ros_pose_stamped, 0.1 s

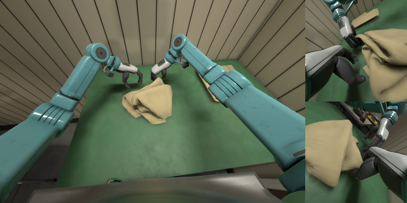R 608 -66 50, -5 -1 -100, -8 100 0, 1, tips 16 34 125, 22 50 126, 3 50 125. L 584 69 68, -12 -7 -99, -51 86 0, 55, tips 15 -12 124, 21 -82 125, 4 -82 125. Base. Head -4 54. Camera 176 -5 468, 58 -4 -81, -7 -100 0
right_pose: {position: {x: 0.6076, y: -0.0662, z: 0.0498}, orientation: {x: 0.042, y: -0.999, z: 0.002, w: 0.024}}
right_gripper: {position: 0.0008}
right_thumb: {thumb_x: 0.0159, thumb_y: 0.0342, thumb_z: 0.1246}
right_index: {index_x: 0.0216, index_y: 0.0505, index_z: 0.1257}
right_middle: {middle_x: 0.0033, middle_y: 0.0495, middle_z: 0.1249}
left_pose: {position: {x: 0.5842, y: 0.0695, z: 0.0679}, orientation: {x: 0.265, y: -0.962, z: 0.017, w: 0.067}}
left_gripper: {position: 0.0549}
left_thumb: {thumb_x: 0.0147, thumb_y: -0.0121, thumb_z: 0.1239}
left_index: {index_x: 0.0212, index_y: -0.0820, index_z: 0.1252}
left_middle: {middle_x: 0.0041, middle_y: -0.0820, middle_z: 0.1251}
base: {forward: 0.0000, left: 0.0000, turn_left: 0.000}
head: {pan: -0.067, tilt: 0.950}

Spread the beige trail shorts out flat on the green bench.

right_pose: {position: {x: 0.6075, y: -0.0662, z: 0.0500}, orientation: {x: 0.042, y: -0.999, z: 0.002, w: 0.025}}
right_gripper: {position: 0.0000}
right_thumb: {thumb_x: 0.0192, thumb_y: 0.0688, thumb_z: 0.1086}
right_index: {index_x: 0.0181, index_y: 0.0262, index_z: 0.1126}
right_middle: {middle_x: 0.0047, middle_y: 0.0387, middle_z: 0.1188}
left_pose: {position: {x: 0.5850, y: 0.0643, z: 0.0650}, orientation: {x: 0.266, y: -0.962, z: 0.018, w: 0.066}}
left_gripper: {position: 0.0548}
left_thumb: {thumb_x: 0.0147, thumb_y: -0.0120, thumb_z: 0.1239}
left_index: {index_x: 0.0211, index_y: -0.0821, index_z: 0.1251}
left_middle: {middle_x: 0.0042, middle_y: -0.0822, middle_z: 0.1247}
base: {forward: -0.0001, left: 0.0002, turn_left: 0.000}
